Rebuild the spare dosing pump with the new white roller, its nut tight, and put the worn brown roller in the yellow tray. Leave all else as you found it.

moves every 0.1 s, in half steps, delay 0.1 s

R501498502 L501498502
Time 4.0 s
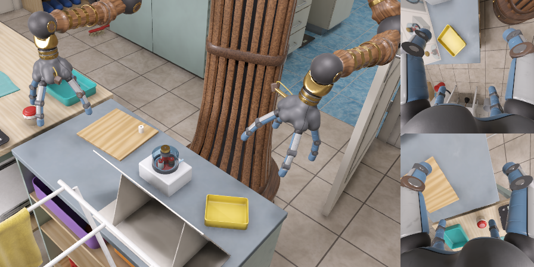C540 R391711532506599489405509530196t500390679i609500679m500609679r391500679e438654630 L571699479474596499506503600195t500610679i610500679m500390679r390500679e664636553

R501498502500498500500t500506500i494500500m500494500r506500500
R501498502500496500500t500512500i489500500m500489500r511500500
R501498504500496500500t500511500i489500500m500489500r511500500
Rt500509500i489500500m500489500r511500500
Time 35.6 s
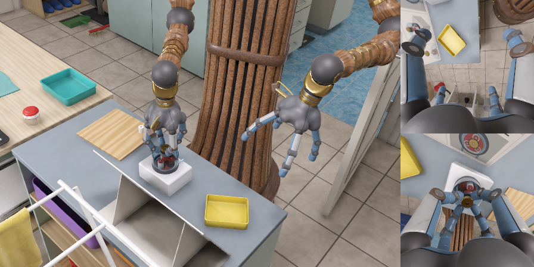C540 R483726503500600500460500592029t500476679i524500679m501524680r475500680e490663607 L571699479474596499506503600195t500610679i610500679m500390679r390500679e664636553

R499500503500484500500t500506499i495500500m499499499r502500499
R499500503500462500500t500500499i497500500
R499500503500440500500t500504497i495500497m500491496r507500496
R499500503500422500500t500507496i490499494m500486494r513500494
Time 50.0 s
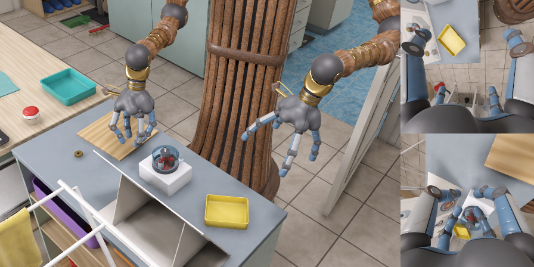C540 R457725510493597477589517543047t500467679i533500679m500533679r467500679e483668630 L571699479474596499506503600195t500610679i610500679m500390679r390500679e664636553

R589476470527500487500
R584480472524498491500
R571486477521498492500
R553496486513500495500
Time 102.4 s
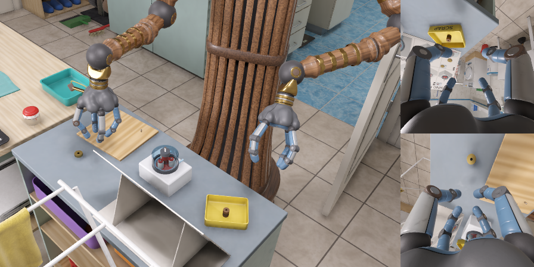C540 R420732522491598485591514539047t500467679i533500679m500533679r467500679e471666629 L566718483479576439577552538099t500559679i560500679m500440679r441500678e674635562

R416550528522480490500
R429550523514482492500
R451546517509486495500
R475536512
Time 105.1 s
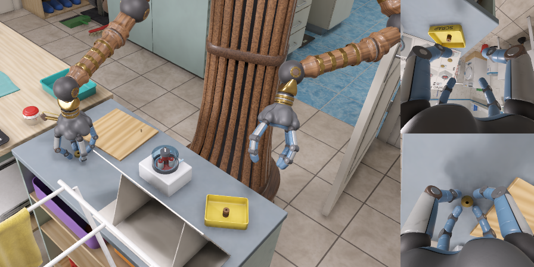C540 R400761527500600500584500555044t500469679i532500679m500532679r468500679e447654614 L566718483479576439577552538099t500559679i560500679m500440679r441500678e674635562

Rt500504500i495500500m500495500r505500500
Rt500504500i495500500m500495500r505500500
Rt500504500i495500500m500495500r505500500
Rt500504500i495500500m500495500r505500500
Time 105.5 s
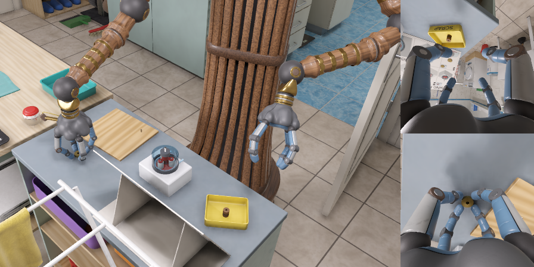C540 R400761527500600500584500555032t500474679i525500679m500526679r475500679e447654613 L566718483479576439577552538099t500559679i560500679m500440679r441500678e674635562

Rt500504500i495500500m500495500r505500500
Rt500502501i500500499m500499500r501500500
R501488502t500504498i492500496m500493496r508500496
R503474501t500509495i485500492m500486492r515500492
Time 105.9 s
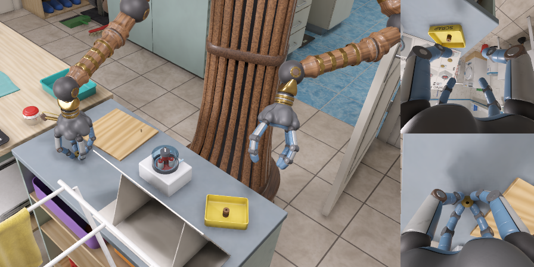C540 R400760527500600500584500555027t500477680i524500680m500524680r477500680e447654614 L566718483479576439577552538099t500559679i560500679m500440679r441500678e674635562

R516460498500496500500t500513492i479500489m500480489r520500488
R532450494500492500500t500512493m500482490r519500489
R553444486500488500500i481499490
R569444480500484500500
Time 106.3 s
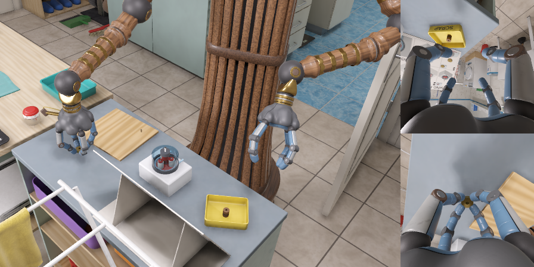C540 R405751526500600500581500558024t500478678i522501678m500522678r479500678e451658618 L566718483479576439577552538099t500559679i560500679m500440679r441500678e674635562

R581448477502480499500r518501490
R584452474502480499500
R588454473502480499500
R589456474502478499500
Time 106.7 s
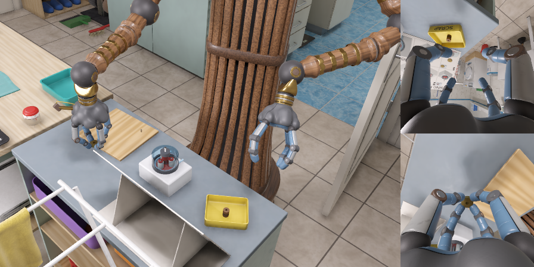C540 R423740521499600500572500569024t500478678i522500678m500522678r479500678e458660619 L566718483479576439577552538099t500559679i560500679m500440679r441500678e674635562

R589460476501478497500
R589462474499478498500
R591464474500478500500
R591466474500478500500e500494478
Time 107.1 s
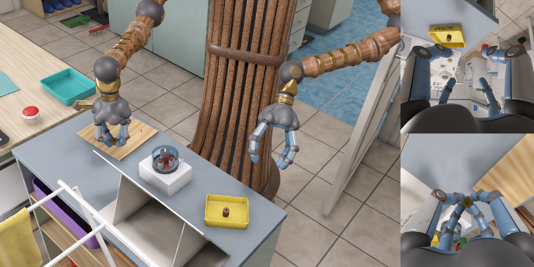C540 R443731515499600500559500581024t500478678i522500678m500522678r479500678e462661617 L566718483479576439577552538099t500559679i560500679m500440679r441500678e674635562

R589466474499478498500
R589468474501480497500m502483491
R591470474501480497500
R589472474499478498500
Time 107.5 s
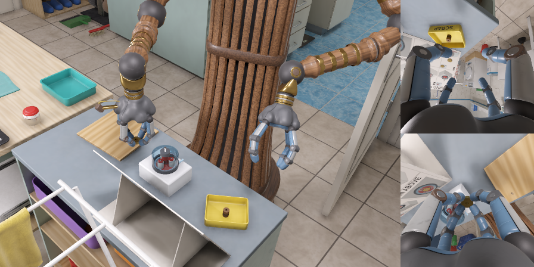C540 R463724509499600501545500589024t500478678i522500678m500522678r479500678e463660612 L566718483479576439577552538099t500559679i560500679m500440679r441500678e674635562

R579478476499480498500
R567484480500484500500
R549492488499488498500
R529498493499492498500
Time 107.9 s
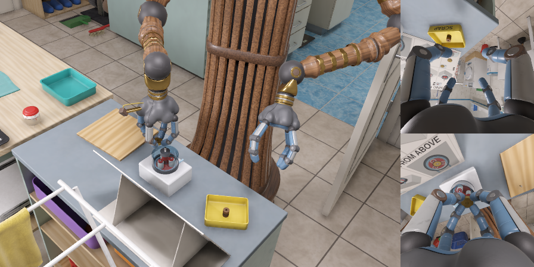C540 R480720504499600501532500595024t500478678i522500678m500522678r479500678e464658606 L566718483479576439577552538099t500559679i560500679m500440679r441500678e674635562

R513500499
R503500503
R499500503499500498500
hold
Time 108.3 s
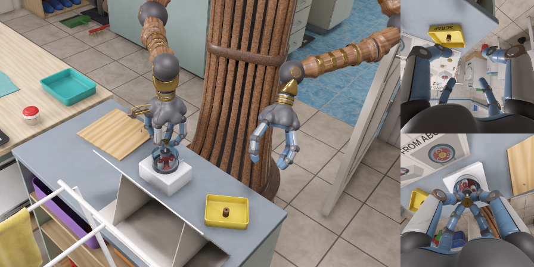C540 R483720503499600500530500595024t500478678i522500678m500522678r479500678e464658605 L566718483479576439577552538099t500559679i560500679m500440679r441500678e674635562

hold
hold
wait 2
R498498505
hold
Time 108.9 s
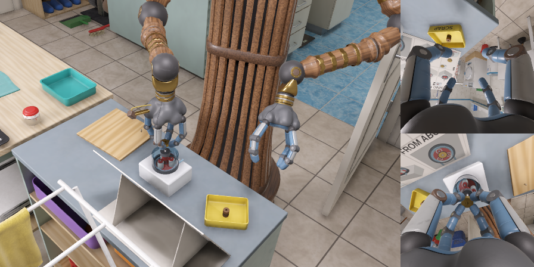C540 R483720503500600500530500595024t500478678i522500678m500522678r479500678e464658606 L566718483479576439577552538099t500559679i560500679m500440679r441500678e674635562

hold
hold
R499506503i482498490r518502490
R499512503
R499514503
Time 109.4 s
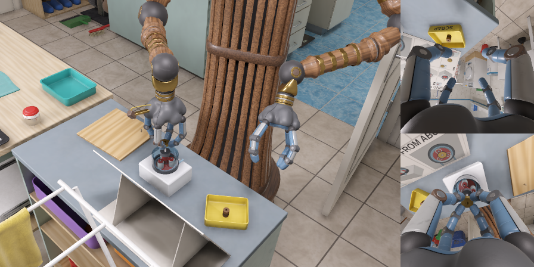C540 R483722503500600500530500595024t500478678i522500678m500522678r479500678e465658606 L566718483479576439577552538099t500559679i560500679m500440679r441500678e674635562

R499512503
R499508503
hold
hold
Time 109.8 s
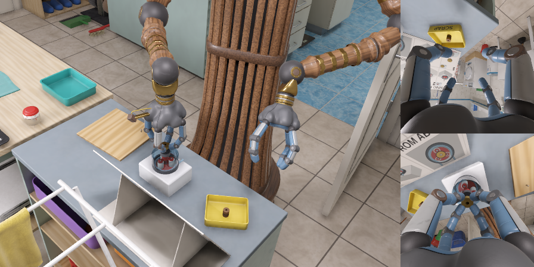C540 R483724503500600500530500595024t500478678i522500678m501522678r479501678e465658606 L566718483479576439577552538099t500559679i560500679m500440679r441500678e674635562

hold
R499506503
R499512503500504500500
R497508503500520500500
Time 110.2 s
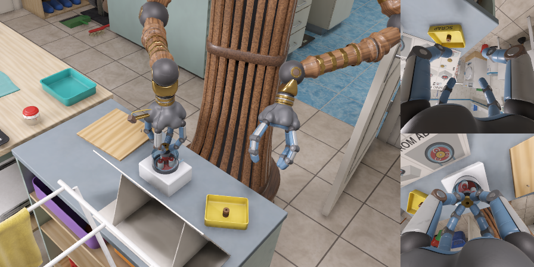C540 R483726503500600501531499595024t500478678i522500678m501522678r479501678e465658606 L566718483479576439577552538099t500559679i560500679m500440679r441500678e674635562

R497500503498540501500
R497500503498566501500i482500490r518500490
R497500503500588500500
R497500503500598500500
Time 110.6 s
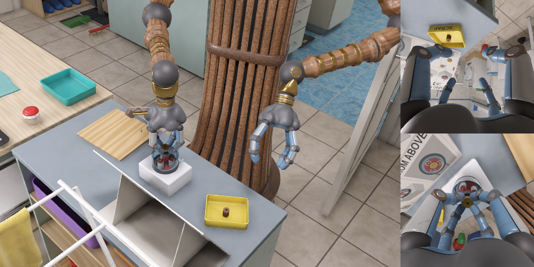C540 R483726503500600500571500570024t500478678i522500678m501522678r479501678e469660607 L566718483479576439577552538099t500559679i560500679m500440679r441500678e674635562

R497500503500600500500
R497498503500598500500
R497500503500598500500
R497500503500598500500
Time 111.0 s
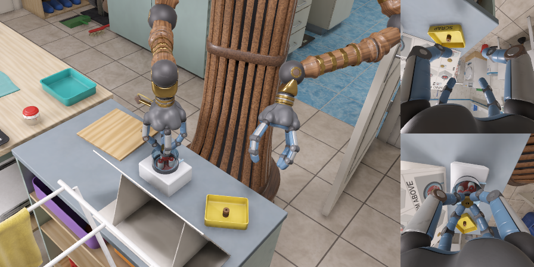C540 R483726503500600500600500501024t500479678i522500678m501522678r479501678e474661607 L566718483479576439577552538099t500559679i560500679m500440679r441500678e674635562

R499498503500598500500
R499500503500598500500
R499500503500598500500
R499498503500598500500
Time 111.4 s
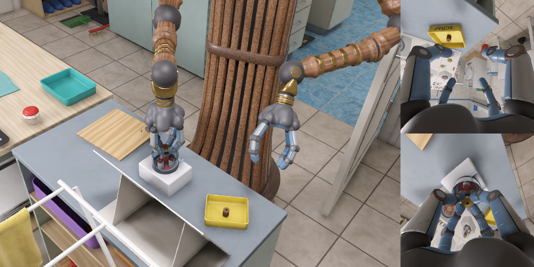C540 R483726503501600500574499432024t500479678i522500678m501522678r479501678e478662608 L566718483479576439577552538099t500559679i560500679m500440679r441500678e674635562

R497500503500598500500
R499500503500598500500
R499498503500598500500i481500490m499482490r518499490
R499500503500598500500
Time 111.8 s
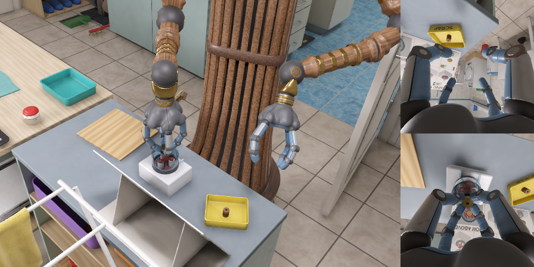C540 R483726503500600500507500400024t500479678i522500678m501522678r479501678e481662608 L566718483479576439577552538099t500559679i560500679m500440679r441500678e674635562

R499500503500598500500
R497498503500598500500
R497500503500598500500
R499500503500596500500
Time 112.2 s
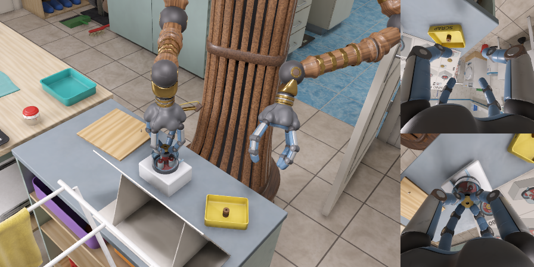C540 R483726503500600500436500423024t500478678i522500678m500522678r479500678e484662608 L566718483479576439577552538099t500559679i560500679m500440679r441500678e674635562

R499498503500594500500
R499500503500594500500e501498497
R499500503498594501500
R497498503498594501500
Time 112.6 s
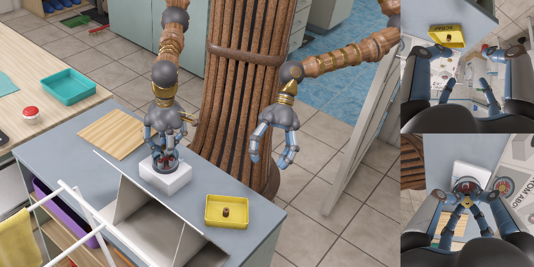C540 R483726503500600500401500485024t500478678i522500678m500521678r479500678e485663608 L566718483479576439577552538099t500559679i560500679m500440679r441500678e674635562

R499500503500594500500m501484492
R499500503500594500500
R497498503500592500500
R497500503500592500500t500508496i488500494m500489495r512500494
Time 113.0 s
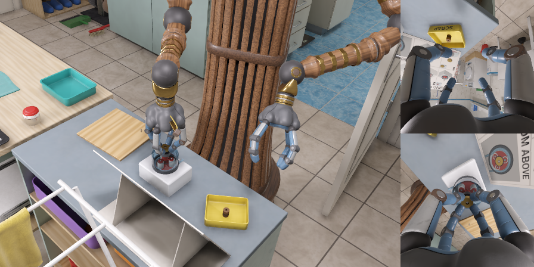C540 R483726503500600500416500554024t500478678i522500678m500522678r479500678e487663608 L566718483479576439577552538099t500559679i560500679m500440679r441500678e674635562

R497500503500594500500t500502499i497500499m500497499r503500499
R497500503500590500500t500499500i501500500m500501500r499500500
R499500503500558500500t500499500i502500500m500502500r499500500
Rt500499499m500502499r499500499
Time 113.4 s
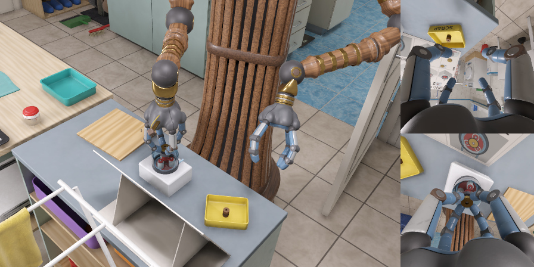C540 R483726503500600500462500592028t500476678i524500679m500523679r477500679e489663607 L566718483479576439577552538099t500559679i560500679m500440679r441500678e674635562

R499500503500502500500t500498499i502501499m500503499r498500499
Rt500497500i503501500m500503500r498500500
R499498503500496500500t500498500r498500500
R499498503500462500500r498500500
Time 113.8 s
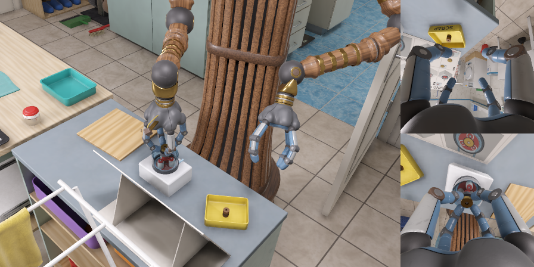C540 R483726503500600500462500592033t500473678i526500678m500526678r475500678e489663607 L566718483479576439577552538099t500559679i560500679m500440679r441500678e674635562

R499498503500424500500i502500500m500501500r498500500
R499498503498406501500m500502500
R499498503498402501500t500499501m500502501r498500501
R499500503500402500500
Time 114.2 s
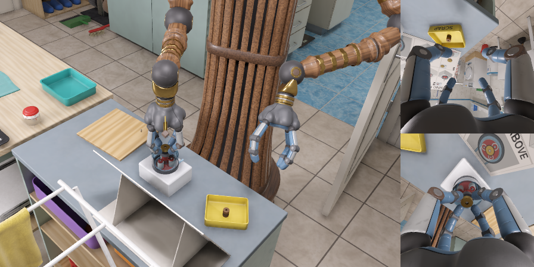C540 R483726503499600499413500550035t500473678i528500678m500527678r473500678e488663608 L566718483479576439577552538099t500559679i560500679m500440679r441500678e674635562

R498500501500402500500
R498498501500404500500
R499498503500404500500
R497498503500402500500
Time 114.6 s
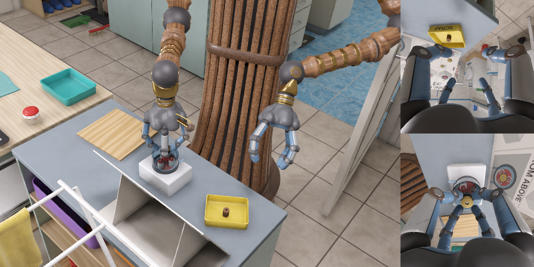C540 R483726503500600499403499477037t500472679i528500678m500528679r472500679e486663608 L566718483479576439577552538099t500559679i560500679m500440679r441500678e674635562

R499498503502402499500e481496495
R499498503502404499500
R497500503500404500500
R499500503499402498500
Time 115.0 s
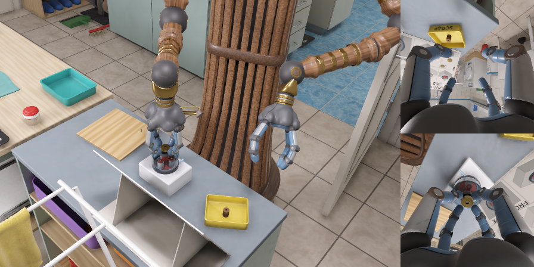C540 R483726503500600500445500417037t500472679i528500678m500528679r472500679e483662608 L566718483479576439577552538099t500559679i560500679m500440679r441500678e674635562

R499498503500402500500
R499498503500404500500
R499500503500404500500
R499500503500402500500
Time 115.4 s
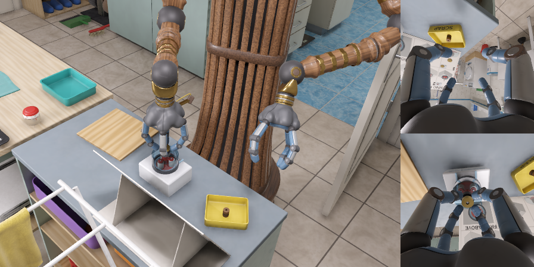C540 R483726503500600500507500400037t500472679i528500678m500528679r472500679e481662608 L566718483479576439577552538099t500559679i560500679m500440679r441500678e674635562

R499498503500402500500
R499498503500404500500
R499498503500404500500
R499498503500402500500e476492492
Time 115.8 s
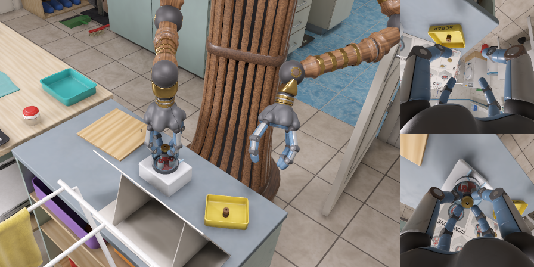C540 R483726503500600500580500439037t500472679i528500678m500528679r472500679e478662608 L566718483479576439577552538099t500559679i560500679m500440679r441500678e674635562

R499498503500402500500
R497498503500404500500
R500500504500404500500
R499498503500404500500
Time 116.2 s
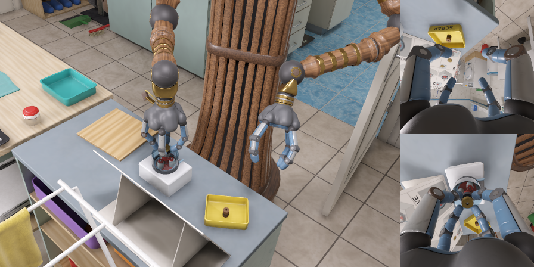C540 R483726503500600500599500510037t500472679i528500678m500528679r472500679e473661607 L566718483479576439577552538099t500559679i560500679m500440679r441500678e674635562

R499498503500402500500
R497498503500402500500
R499498503500402500500
R499498503500400500500m500499500r501500500
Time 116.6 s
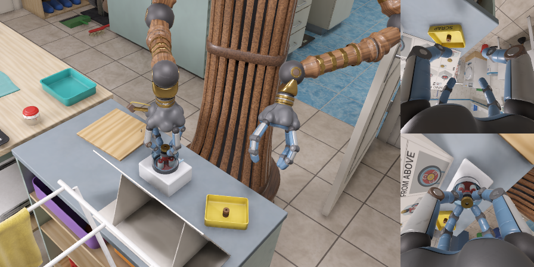C540 R483726503499600500565500576037t500472679i528500678m500528679r472500679e469659607 L566718483479576439577552538099t500559679i560500679m500440679r441500678e674635562

R499498503500418500500t500505500i496500500m500494500r505500500
R499498503499446498500
R499498503499476498500t500505500m500494500r506500500
R499498503500500500500t500505500i496500500m500494499r506500499
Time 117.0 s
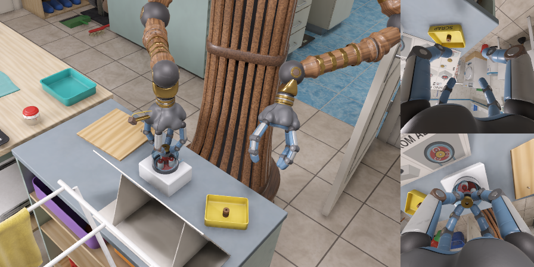C540 R483726503500600500526500597028t500476679i525500679m500524680r475500680e466659606 L566718483479576439577552538099t500559679i560500679m500440679r441500678e674635562

R499500503500522500500t500501500i496500500m500499499r501500499
R499500503500540500500t500500499i496500500
R497500503500564500500t500503498i499500499m499496498r504500498
R499500503500588500500t500507497i495500497m499491496r510500496
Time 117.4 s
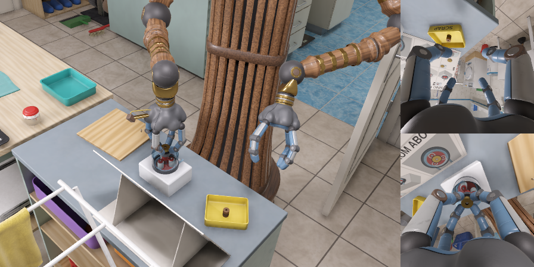C540 R483726503500600500554500584027t500477679i522500679m501524679r476500679e468659606 L566718483479576439577552538099t500559679i560500679m500440679r441500678e674635562

R499498503500598500500t500510496i491500495m499486494r515499494
R499498503500598500500t500510496i488500494m499484493r516499493
R499498503500598500500i488501494
R500498504500598500500
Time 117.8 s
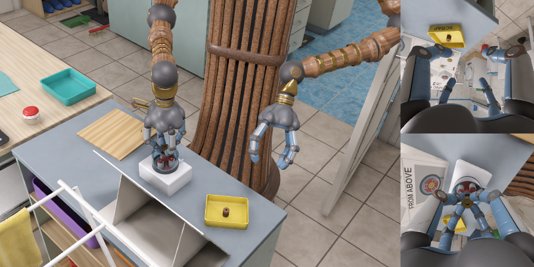C540 R483726503500600501597499524024t500479679i522500678m501522679r478501679e473660607 L566718483479576439577552538099t500559679i560500679m500440679r441500678e674635562

R499498503500598500500t500510495m498485492
R499500503500598500500
R499500503501598502500
R499498503501598502500
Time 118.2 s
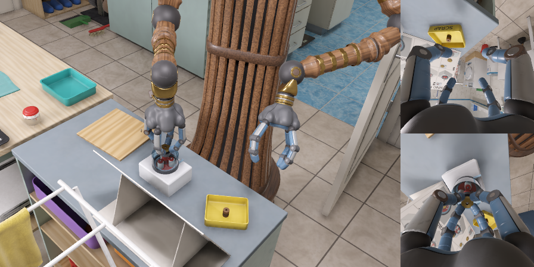C540 R483726503500600500587500451024t500479679i522500678m501522679r478501679e477661607 L566718483479576439577552538099t500559679i560500679m500440679r441500678e674635562

R499498503500598500500
R497498503500598500500
R497498503500598500500e503500497
R499500503498598501500i488502493m497485492r514498492
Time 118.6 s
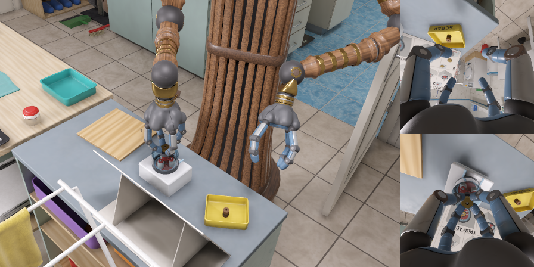C540 R483726503500600500530500404024t500479679i522500678m501522679r478501679e480662607 L566718483479576439577552538099t500559679i560500679m500440679r441500678e674635562

R497498503500598500500
R497498503500598500500
R496500501500598500500
R497498503500598500500
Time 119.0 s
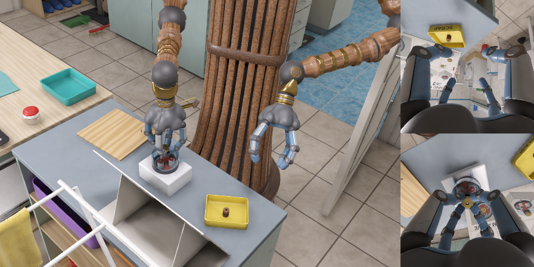C540 R483727503500600500456500410024t500479679i522500678m501522679r478500679e482662607 L566718483479576439577552538099t500559679i560500679m500440679r441500678e674635562

R497498503498598501500
R497498503498596501500
R497498503500596500500
R497498503500598500500
